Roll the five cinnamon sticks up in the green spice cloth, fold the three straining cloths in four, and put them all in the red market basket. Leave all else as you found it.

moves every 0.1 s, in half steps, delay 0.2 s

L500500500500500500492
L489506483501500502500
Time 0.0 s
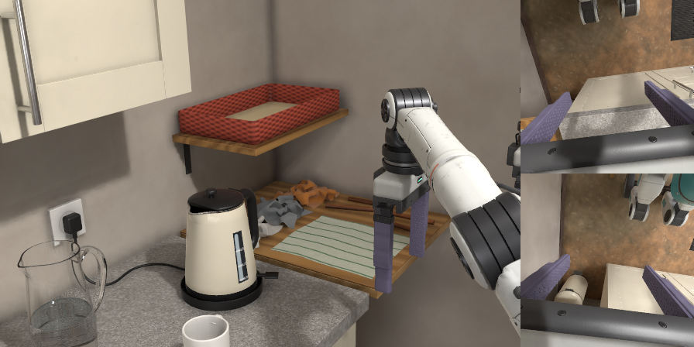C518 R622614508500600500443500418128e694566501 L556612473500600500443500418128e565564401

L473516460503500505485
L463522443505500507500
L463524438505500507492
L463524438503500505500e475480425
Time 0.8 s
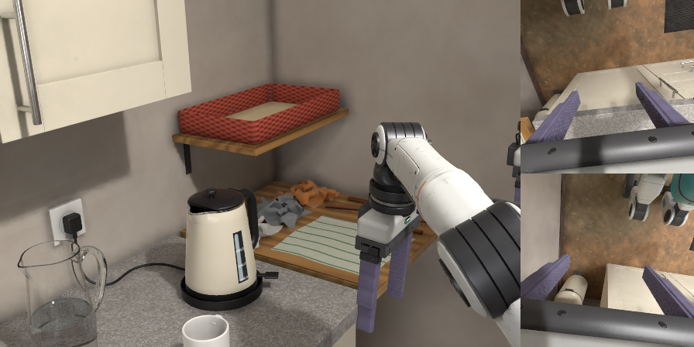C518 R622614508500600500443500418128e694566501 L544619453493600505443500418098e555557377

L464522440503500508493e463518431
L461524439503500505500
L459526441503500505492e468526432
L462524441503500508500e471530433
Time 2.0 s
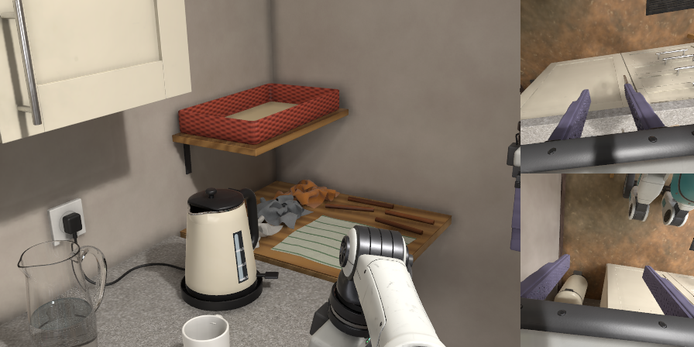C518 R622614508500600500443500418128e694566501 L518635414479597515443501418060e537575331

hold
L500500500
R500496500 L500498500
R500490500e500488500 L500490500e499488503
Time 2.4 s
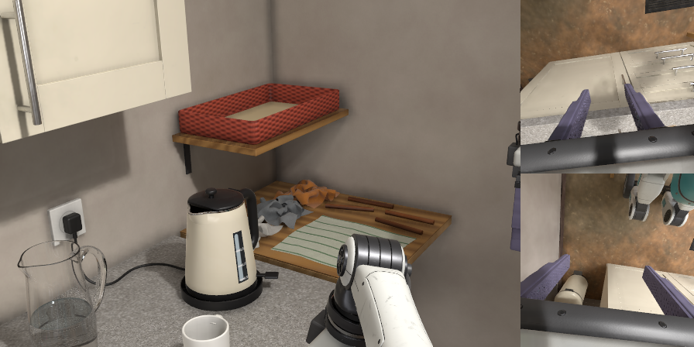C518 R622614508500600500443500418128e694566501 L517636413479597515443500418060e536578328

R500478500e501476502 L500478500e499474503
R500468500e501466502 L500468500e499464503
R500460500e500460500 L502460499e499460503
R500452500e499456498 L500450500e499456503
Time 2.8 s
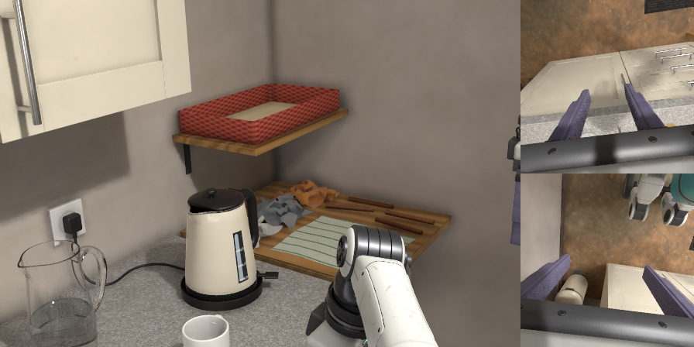C518 R622611508500600500443500418128e694563501 L517632413479597515443500418060e536576328

R500446500e498454497 L500446500e502454503
R500452500e499456498 L501452502e501456502
R500458500e500458500 L500458500e499458503
R500460500e500460500 L500460500e498460501
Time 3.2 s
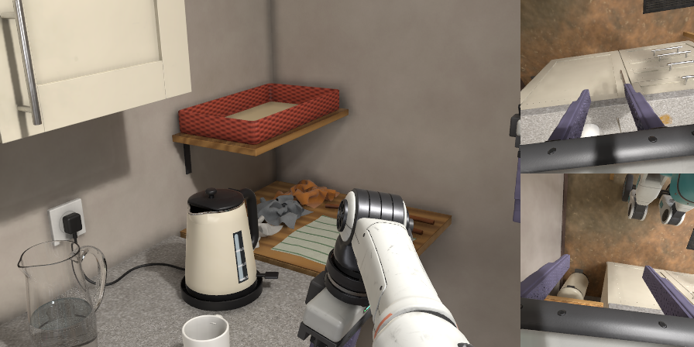C518 R622600508500600500443500418128e694554500 L517621413479597515443500418060e536566328

R500462500e500460500 L500464500e498460501
R500462500e500460500 L500462500e498460501
R500460500e500460500 L500460500e500458500
R500458500e500460500 L500458500e501458502
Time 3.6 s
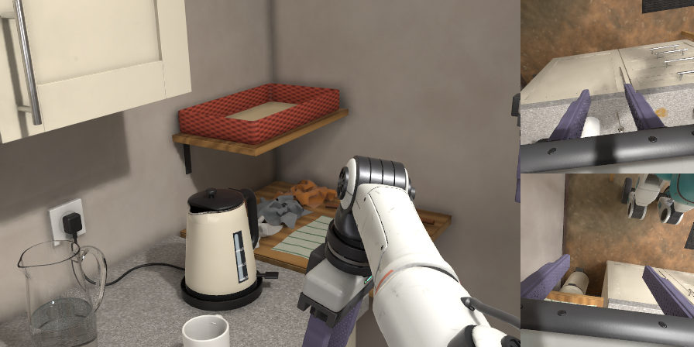C518 R622591508500600500443500418128e694544500 L518612413479597515443500418060e536557328

R500458500e500460500 L500458500e499458503
R500458500e500458500 L500458500e498460501
R500460500e500458500 L500460500e498458501
R500460500e500458500 L500460500e500458500
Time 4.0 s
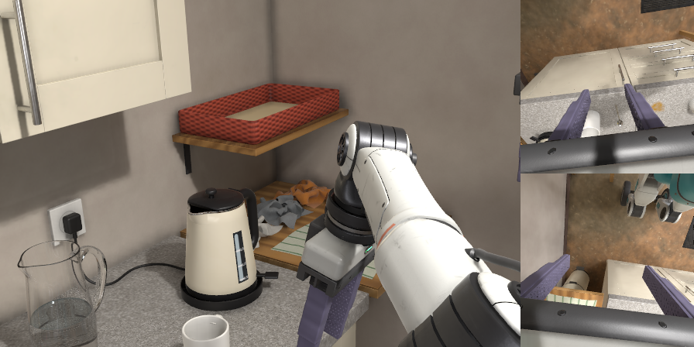C518 R622581508500600500443500418128e694535500 L518603413479597515443500418060e536548328

R500460500e500460500 L500460500e500458500
R500460500e500460500 L500460500e500460500
R500460500e500460500 L500460500e498460501
R500462500e501460502 L500462500e498460501
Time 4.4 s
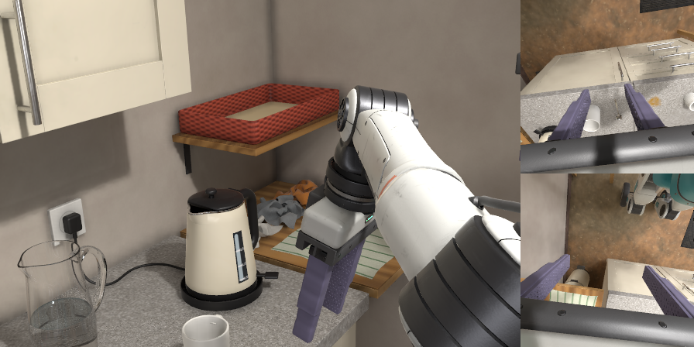C518 R622572508500600500443500418128e694526500 L517594413479597515443500418060e536539328

R500470500e502462503 L500470500e498460501
R500480500e502474503 L500482500e500472500
Re501488502 L500492500
hold
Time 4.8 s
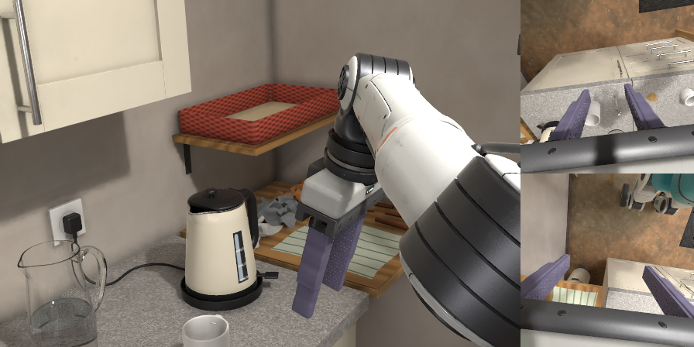C518 R622565508500600500443500418128e694517501 L518586413479597515443500418060e536530328

hold
hold
hold
R496502501498504504500
R488508501496508508500
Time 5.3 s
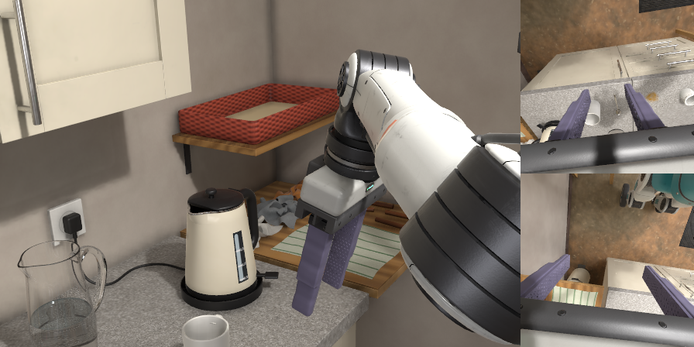C518 R622564508500600500443500418128e694516501 L518586413479597515443500418060e536528328

R481512501492514510500 L500498500
R473514499490518514500
R467518498488524518500
R460520498483528521500
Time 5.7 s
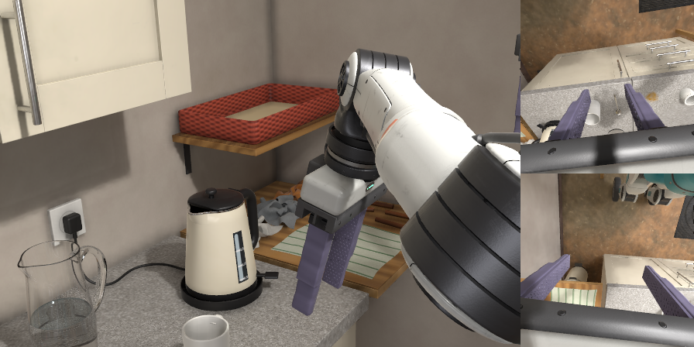C518 R618566508494600496437493423128e695517502 L518586413479597515443500418060e536528328

R453520498478534525500
R446520498475538527500
R441516495470542528500e521536517
R435512494464546529500e520540518
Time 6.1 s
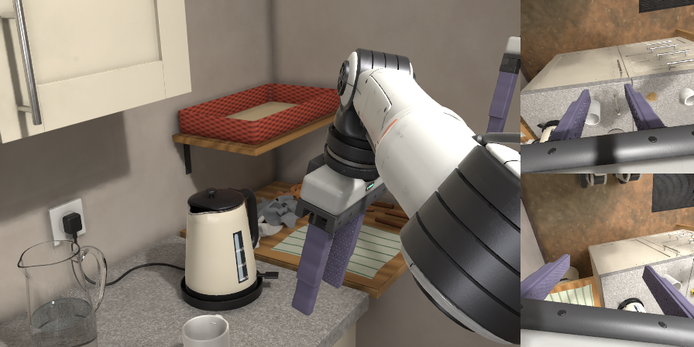C518 R610570508478597487425475438128e698523506 L518586413479597515443500418060e536528328

R429508495455550530500e520548523
R427502496448552531500e520554525
R426496498443554530500e517560525
R424488499436554527500e511562527
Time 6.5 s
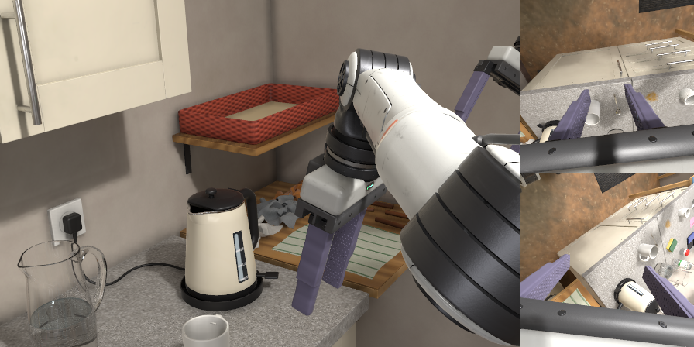C518 R594574507447581473420442485128e702531510 L517586413479597515443501418060e536528328

R425482503429554527500e511568527
R428478508420552525500e508572526
R433474512412550524500e504574524
R436470517407548523500e499578523
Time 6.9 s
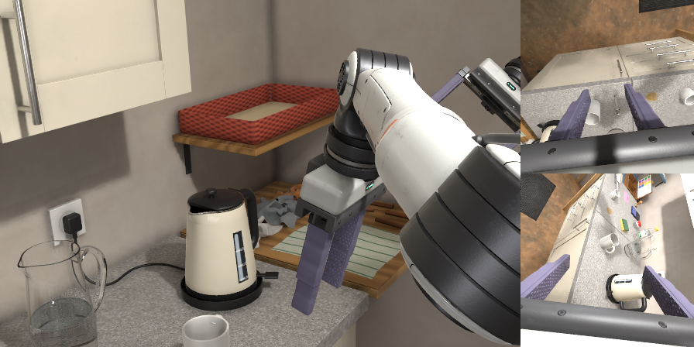C518 R577571507420550467440437548128e704545516 L517586413479597515443500418060e536528328

R444472521401544522500e496578519
R450476527395540521500e488576518
R455484530393536520500e482578517
R464492532391530518500
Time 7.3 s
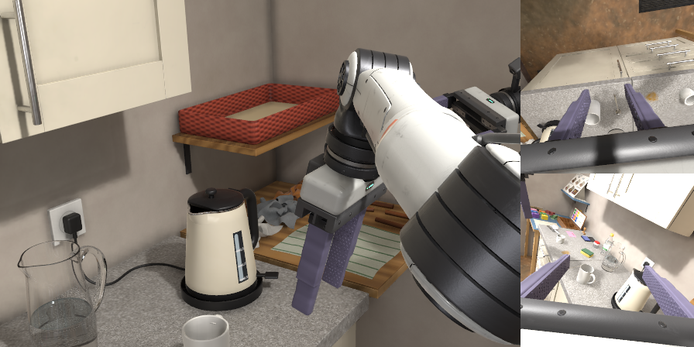C518 R564565511404513475473486595128e704561521 L518586413479597515443500418060e536528328

R471502532390526520500
R474512530391524518500e465574509
R479526526390520517500e466566506
R484530518394518519500e462566504
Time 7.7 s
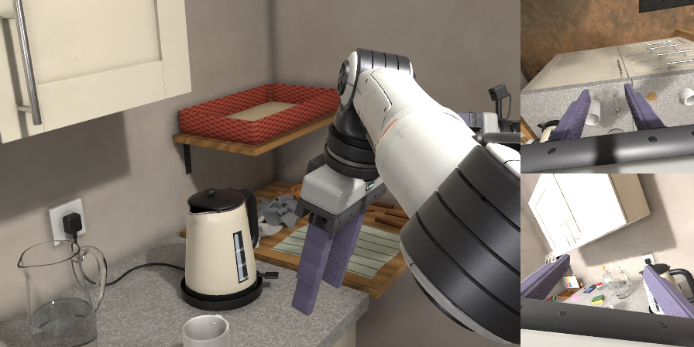C518 R557565518401486499490562578128e699579524 L518586413479597515443500418060e536528328

R489544512396516518500e457562500
R491556504398514517500e456558499
R487578499399510511500e455558494
R483592497404508508500e461552493
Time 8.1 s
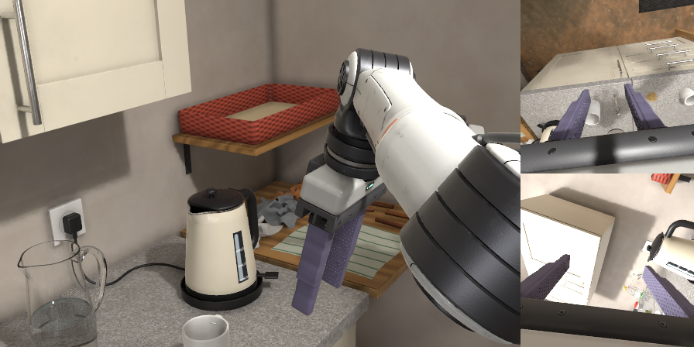C518 R553573521405482525485598511128e690593525 L517586413479597515443500418060e536528328

R483600492409506504500e463544489 L500500500
R484598484415508503500e466540489
R489596476421508501500e468536488
R490588471428510501500e470532489
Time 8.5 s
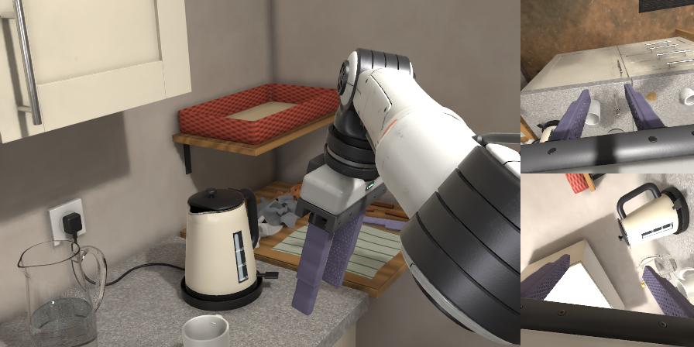C518 R550593519407500538478580444128e681605523 L518586413479597515443500418060e536528328

R492582467434510499500e470530489
R495572465441510499500e472526488
R497566463448510499500e476522490
R500556464456510499500e479518490
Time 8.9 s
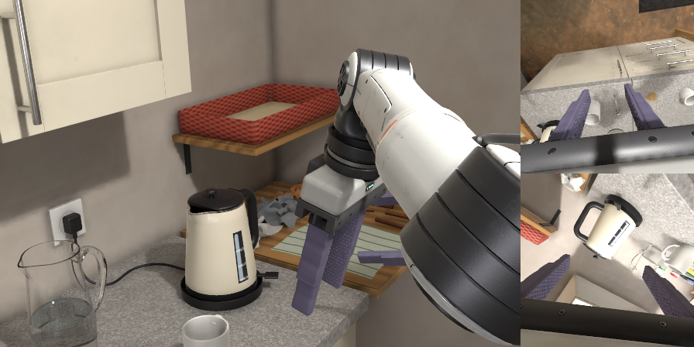C518 R548612513410520539471540413128e675613520 L518586413479597515443500418060e536528328

R500548468462510497500e482516491
R501540473469508497500e484512491
R501530477476506497500e488510493
R501522484483504497500e491508497
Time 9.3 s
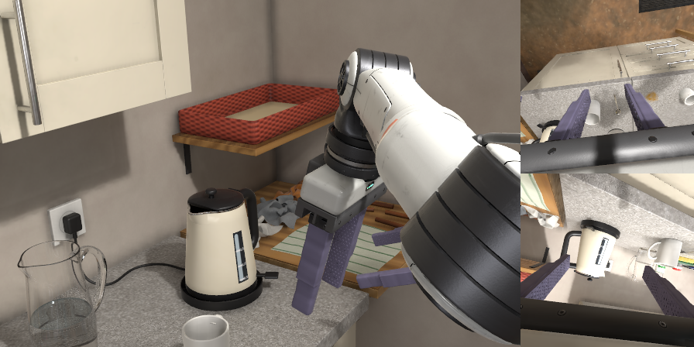C518 R548624505413534537464510407128e670618518 L518586413479597515443500418060e536528328

R502514489489502498500e494504499
hold
R499500498
hold
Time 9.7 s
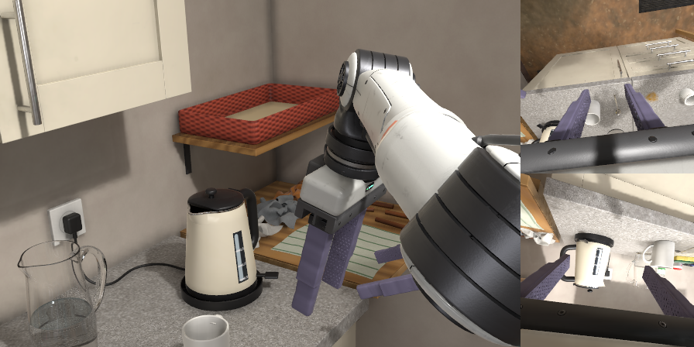C518 R548628502415539535462500408128e668619517 L517586413479597515443500418060e536528328

hold
R501500502
Re505512489
R500500500e507536468
Re508552451
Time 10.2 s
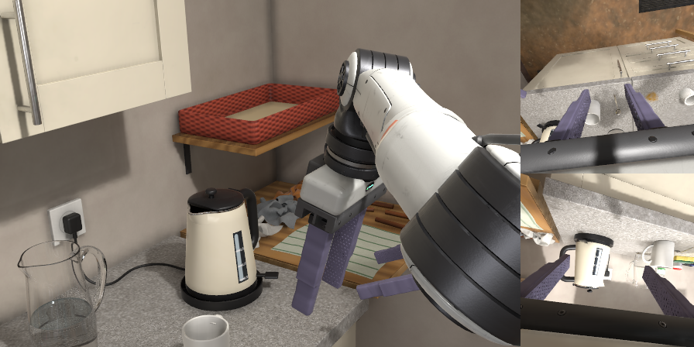C518 R548628502415539535462500408128e667619517 L517586413479597515443500418060e536528328

Re508556441
Re506554435
Re503554430
Re499552423
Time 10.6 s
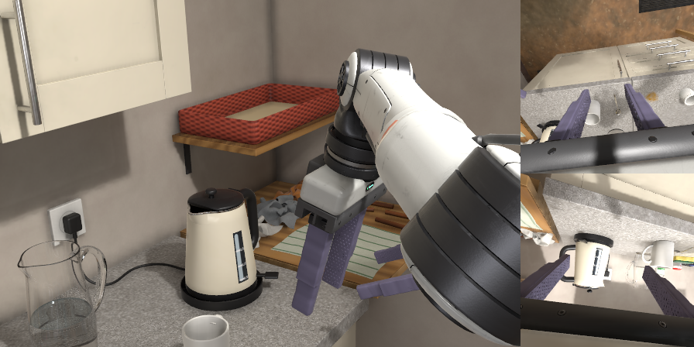C518 R548628502415539535462500407128e669629507 L517586413479597515443500418060e536528328

Re495548419
Re491540419
Re494524446
hold
